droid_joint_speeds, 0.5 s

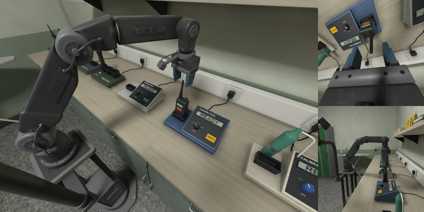R joints 22 37 55 0 84 170, 488 -256 260, 6 -3 -100, 22 98 -2, 55. Camera 84 -449 530, 56 45 -70, 63 -78 0

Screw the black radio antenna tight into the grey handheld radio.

[-0.02, -0.52, 0.66, -0.04, -0.55, -0.58, 0.01]
